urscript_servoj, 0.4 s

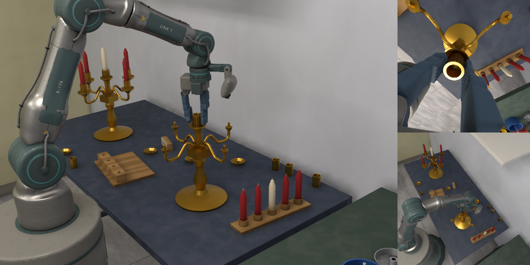R joints 7 19 98 0 62 141, 554 -61 294, 1 0 -100, 53 -85 0, 32. Torso joints 125. Base. Camera -338 -1149 841, 58 72 -39, 77 -64 -5
servoj([0.1157, 0.3371, 1.7111, 0.0022, 1.0853, 2.4626])
rq_move(164)
set_torso([0.125])
set_base([0.000, 0.000, 0.0000])

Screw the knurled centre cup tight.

servoj([0.1205, 0.3263, 1.7284, 0.0007, 1.0790, 2.8419])
rq_move(255)
set_base([0.000, 0.000, -0.0001])
